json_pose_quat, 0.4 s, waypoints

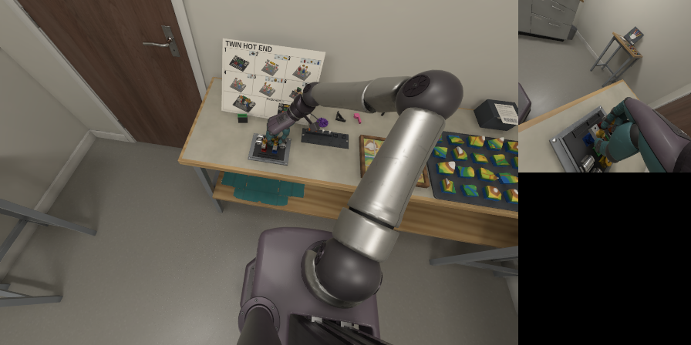R 521 168 84, -1 3 -100, -38 92 4, 10, tips 15 29 124, 15 64 125, 7 44 74, -9 40 66, -21 39 59. Base. Camera 7 163 791, 46 7 -88, 14 -99 0
{"arm": {"position": [0.521, 0.168, 0.084], "rotation": [0.002, 0.196, -0.980, -0.018], "gripper": 0.010, "thumb": [0.015, 0.029, 0.124], "index": [0.015, 0.064, 0.125], "middle": [0.007, 0.044, 0.074], "ring": [-0.009, 0.040, 0.066], "little": [-0.021, 0.039, 0.059]}, "base": [0.000, 0.000, 0.000]}

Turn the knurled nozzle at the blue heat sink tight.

{"arm": {"position": [0.521, 0.169, 0.084], "rotation": [0.005, 0.334, -0.943, -0.017], "middle": [0.006, 0.044, 0.073], "ring": [-0.010, 0.040, 0.066]}}
